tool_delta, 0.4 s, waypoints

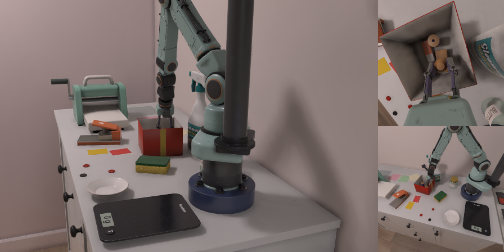R -77 395 1279, -5 94 34, 99 0 14, 26. Camera 469, 0 28 96, 100 -1 0

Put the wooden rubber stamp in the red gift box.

R498500505500500500517
